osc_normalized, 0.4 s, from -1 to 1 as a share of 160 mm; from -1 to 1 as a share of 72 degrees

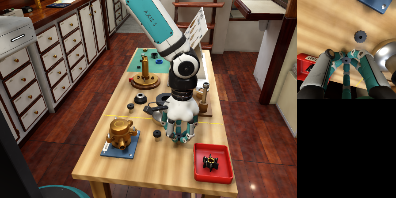R 646 140 36, 0 0 -100, 45 89 0, 21, tips 0 -19 147, 18 -6 146, 11 15 147, -11 15 146, -19 -6 146. Base. Camera 685 -391 529, -20 80 -56, 97 23 -2

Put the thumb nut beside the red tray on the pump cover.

[-0.010, 0.000, 0.066, -0.001, 0.001, 0.028, 0.91, 0.000, 0.000, 0.000, 0.000, 0.000, 0.000, 0.000, 0.000, 0.000, 0.000, 0.000, 0.000, 0.000, 0.000, 0.000, 0.000, 0.000, 0.000]
